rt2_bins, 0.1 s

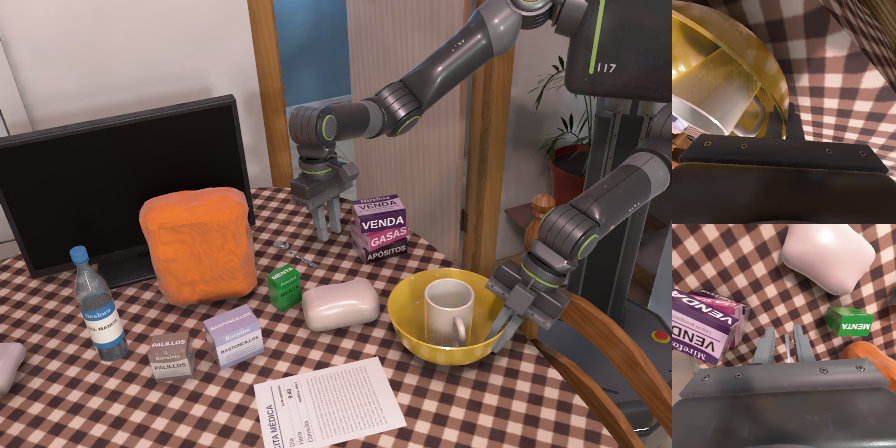R 583 -482 111, 3 9 -100, 94 -33 0, 24. L 702 -139 52, 33 -37 -87, 25 92 -30, 4. Camera 1444 -18 761, -74 -39 -55, -42 90 -6

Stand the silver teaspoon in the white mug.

0 124 115 118 122 130 128 200 128 128 128 128 128 128 254
